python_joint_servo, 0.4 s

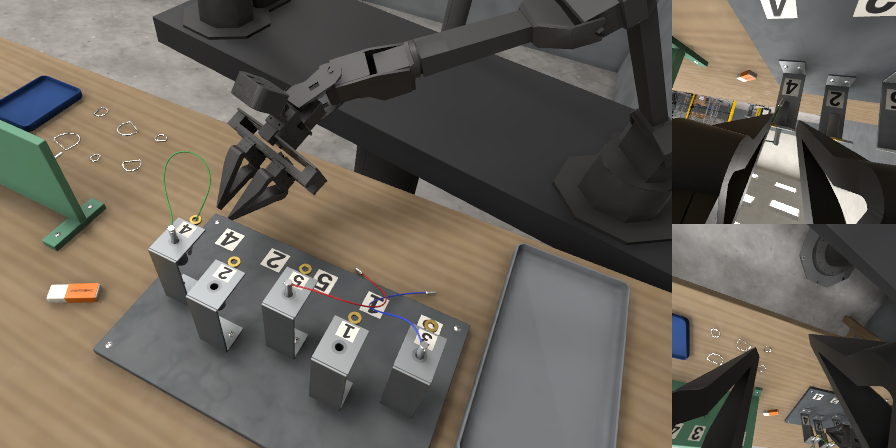R joints 37 -10 102 1 79 -9, 329 -262 1051, 11 11 -99, -72 69 -1, 46. L joints 48 37 73 -66 37 81, 576 63 966, 86 -14 -50, 17 99 1, 22. Camera 833 384 1408, -55 -34 -76, -59 80 6
right.servo_j([0.648, -0.168, 1.784, 0.017, 1.370, -0.160])
right.gripper.move(0.046)
left.servo_j([0.837, 0.637, 1.269, -1.145, 0.639, 1.421])
left.gripper.move(0.022)

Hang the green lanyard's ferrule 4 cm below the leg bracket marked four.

left.servo_j([0.843, 0.796, 1.226, -1.713, 0.691, 1.979])
left.gripper.move(0.019)
